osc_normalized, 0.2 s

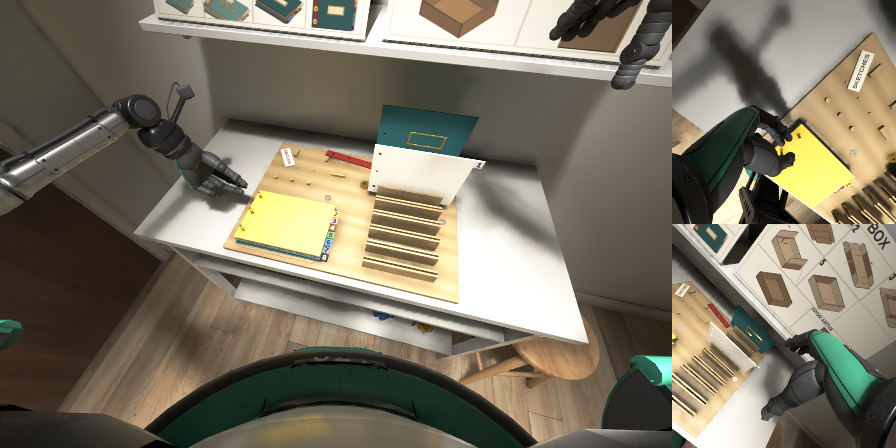R 413 -268 413, 0 0 -100, 100 0 0, 96, tips 15 -12 123, 21 106 124, 4 106 125, -13 107 122, -28 104 102. L 495 240 97, -18 -83 -53, -29 -47 84, 16, tips 15 -32 124, 24 -63 125, 7 -63 125, -10 -41 66, -21 -39 59. Base. Head 1 52. Camera 103 2 526, 55 1 -83, 2 -100 0

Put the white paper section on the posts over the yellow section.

[0.000, 0.000, 0.000, 0.000, 0.000, 0.000, -1.00, 0.000, 0.000, 0.000, 0.000, 0.000, 0.000, 0.000, 0.000, 0.000, 0.000, 0.000, 0.000, 0.000, 0.000, 0.000, 0.020, -0.057, 0.059, -0.096, -0.190, -0.053, 0.67, 0.000, 0.000, 0.000, 0.000, 0.000, 0.000, 0.000, 0.000, 0.000, 0.000, 0.000, 0.000, 0.000, 0.000, 0.000, 0.000, 0.000, 0.000, 0.000, 0.000]
